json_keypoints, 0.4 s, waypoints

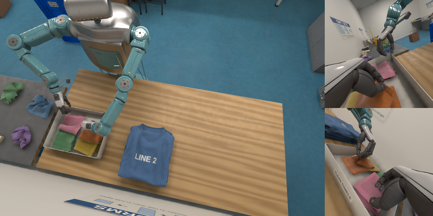R 507 -191 891, 11 15 -98, 93 33 15, 29, tips 15 25 124, 21 69 125, 4 69 125. L 576 -15 883, -31 -26 -92, -19 96 -21, 2, tips 15 -42 122, 20 -58 125, 4 -61 125. Base. Camera 803 521 1982, -36 -8 -93, -20 98 -1
{"right": {"points": [494.5, -208.4, 1009.3, 484.4, -199.1, 887.5, 530.5, -182.9, 895.0], "thumb": [15.1, 24.8, 124.2], "index": [21.3, 69.1, 125.4], "middle": [3.6, 69.3, 125.2]}, "left": {"points": [612.5, 16.1, 992.5, 573.5, -4.1, 880.3, 577.8, -25.7, 884.9], "thumb": [15.4, -41.8, 122.3], "index": [20.2, -58.1, 125.1], "middle": [3.9, -60.6, 125.2]}, "base": [0.0, 0.0, 0.000]}

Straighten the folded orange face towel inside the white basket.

{"right": {"thumb": [15.2, 24.5, 124.3], "index": [21.2, 68.6, 125.4], "middle": [3.7, 68.6, 125.1]}, "left": {"points": [610.0, 9.8, 984.8, 575.9, -18.7, 872.8, 580.4, -37.5, 878.0], "thumb": [17.4, -54.3, 117.1], "index": [20.2, -46.1, 120.1], "middle": [4.4, -55.3, 122.7]}, "base": [-0.1, 0.0, 0.000]}
